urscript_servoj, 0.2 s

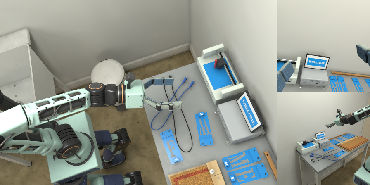R joints -17 -21 -4 142 61 -31 94, 508 -23 392, 94 -24 -24, -8 -84 53, 138. Torso joints 307. Camera 420 -392 1301, -4 42 -91, 94 -30 -18
servoj([-0.3017, -0.3729, -0.0777, 2.4811, 1.0714, -0.5416, 1.6467])
rq_move(0)
set_torso([0.307])

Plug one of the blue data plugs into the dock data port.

servoj([-0.4096, -0.2769, -0.2010, 2.4976, 0.9599, -0.4548, 1.3698])
